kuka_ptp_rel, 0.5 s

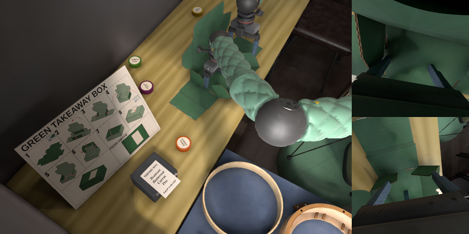R joints 92 30 -87 109 -78 86 5, 671 32 91, -13 15 -98, -95 27 17, 109. L joints 113 41 -122 108 101 -69 44, 745 179 15, 1 0 -100, -29 -96 0, 99. Torso joints 469. Camera 575 997 976, 21 -49 -84, -92 -39 0

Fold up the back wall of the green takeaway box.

R: PTP_REL {A1 -0.41, A2 -0.16, A3 -0.20, A4 -1.57, A5 -0.56, A6 0.11, A7 -1.61}
R: GRIP(79.2)
L: PTP_REL {A1 -0.04, A2 -0.03, A3 0.00, A4 -0.09, A5 0.04, A6 0.00, A7 -0.07}
L: GRIP(99.7)
